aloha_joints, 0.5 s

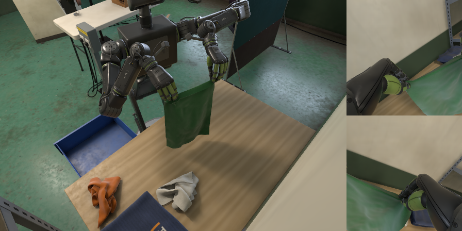R joints 70 25 -33 123 39 -109 58, 493 -95 1236, 33 24 -91, 94 -1 34, 0, tips 10 41 124, 22 50 125, 4 57 125, -12 47 122, -27 49 109. L joints 123 48 -98 124 63 -67 88, 492 102 1235, 34 -25 -91, -94 0 -35, 0, tips 17 -38 126, 20 -54 127, 4 -51 126, -13 -46 122, -27 -49 109. Torso joints 475. Base. Camera 1065 -384 1849, -59 29 -76, 48 87 -5
[2.147, 0.836, -1.708, 2.158, 1.093, -1.167, 1.538, 0.00, 0.017, -0.038, 0.126, 0.020, -0.054, 0.127, 0.004, -0.051, 0.126, -0.013, -0.046, 0.122, -0.027, -0.049, 0.109, 1.224, 0.429, -0.572, 2.144, 0.673, -1.898, 1.006, 0.00, 0.010, 0.041, 0.124, 0.022, 0.050, 0.125, 0.004, 0.057, 0.125, -0.012, 0.047, 0.122, -0.027, 0.049, 0.109, 0.475, 0.000, 0.000, 0.000]

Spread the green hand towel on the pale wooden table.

[2.148, 0.837, -1.708, 2.157, 1.093, -1.167, 1.538, 0.00, 0.017, -0.059, 0.118, 0.019, -0.038, 0.121, 0.004, -0.046, 0.123, -0.013, -0.046, 0.122, -0.028, -0.049, 0.109, 1.224, 0.429, -0.572, 2.144, 0.673, -1.897, 1.006, 0.00, 0.016, 0.057, 0.118, 0.020, 0.038, 0.121, 0.004, 0.054, 0.124, -0.012, 0.048, 0.122, -0.027, 0.049, 0.109, 0.475, -0.028, 0.000, 0.025]
